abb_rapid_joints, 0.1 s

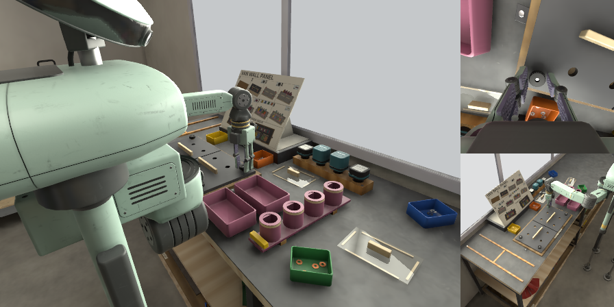R joints -92 109 87 105 71 88 -30, 606 294 52, 0 0 -100, -30 95 0, 36. Torso joints 582. Base. Camera 96 -447 514, 48 77 -42, 83 -55 -7
MoveAbsJ [-92.2,109.1,87.1,104.7,70.7,88.0,-29.9], vmax, fine, tool0;
g_MoveTo 36.0;
Set_torso [581.9];
Set_base [0.0,0.0,0.0];

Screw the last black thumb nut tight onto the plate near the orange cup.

MoveAbsJ [-92.3,108.8,86.8,104.7,70.9,88.3,-57.5], vmax, fine, tool0;
Set_base [0.0,0.2,0.0];
